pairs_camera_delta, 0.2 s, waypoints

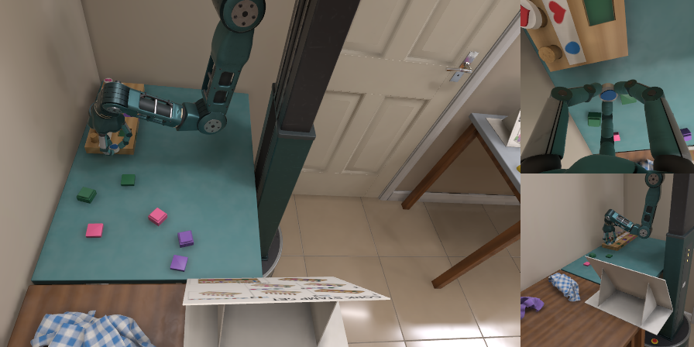R -461 -86 1060, -15 63 76, 81 53 -27, 22, tips 0 -18 151, 18 10 151, -17 10 151. Base. Camera 919, 16 -62 -77

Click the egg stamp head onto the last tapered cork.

position x=-49 y=-32 z=+16 rotation rx=+0.2 ry=+0.1 rz=+1.2 grip=-15 thumb thumb_x=+0 thumb_y=+24 thumb_z=-14 index index_x=-31 index_y=-17 index_z=-21 middle middle_x=+31 middle_y=-18 middle_z=-22 | base forward=+0 left=+0 turn_left=+0.0
